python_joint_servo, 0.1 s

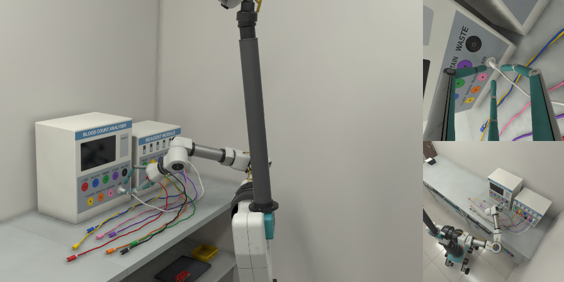R joints 79 93 -54 118 -121 64 52, 620 -488 996, 78 -25 -58, -54 22 -82, 39, tips 0 -25 199, 23 13 199, -23 13 199. Torso joints 223. Base. Camera -3 1280 1660, 15 -96 -23, -98 -17 6
arm.servo_j([1.385, 1.617, -0.949, 2.063, -2.119, 1.118, 0.901])
arm.gripper.move(0.039)
arm.move_thumb(0.000, -0.025, 0.199)
arm.move_index(0.023, 0.013, 0.199)
arm.move_middle(-0.023, 0.013, 0.199)
torso.move(0.223)
base.move(0.000, 0.000, 0.000)

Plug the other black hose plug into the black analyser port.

arm.servo_j([1.389, 1.710, -0.955, 2.121, -1.963, 0.993, 0.740])
arm.move_index(0.022, 0.013, 0.199)
arm.move_middle(-0.022, 0.013, 0.199)
